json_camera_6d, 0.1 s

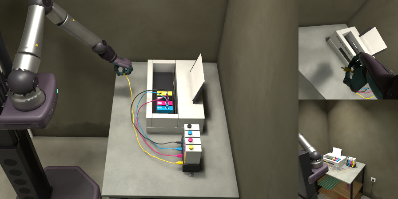R -131 -128 1899, 5 80 60, 97 -17 15, 1, tips 18 35 106, 19 56 108, 6 45 63, -10 43 55, -22 42 51. Base. Camera 1448, 0 -69 -73
{"arm": {"position": [-0.131, -0.128, 1.899], "rotation": [-0.222, -0.581, 0.783, 0.974, -0.173, 0.148], "gripper": 0.001, "thumb": [0.018, 0.035, 0.106], "index": [0.019, 0.056, 0.108], "middle": [0.006, 0.045, 0.063], "ring": [-0.010, 0.043, 0.055], "little": [-0.022, 0.042, 0.051]}, "base": [0.000, 0.000, 0.000]}

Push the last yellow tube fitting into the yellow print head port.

{"arm": {"position": [-0.104, -0.140, 1.839], "rotation": [-0.246, -0.351, 0.903, 0.961, -0.208, 0.182], "gripper": 0.000, "thumb": [0.022, 0.056, 0.093], "index": [0.023, 0.036, 0.093], "middle": [0.006, 0.046, 0.062], "ring": [-0.010, 0.043, 0.055], "little": [-0.021, 0.041, 0.051]}, "base": [0.000, 0.000, 0.000]}
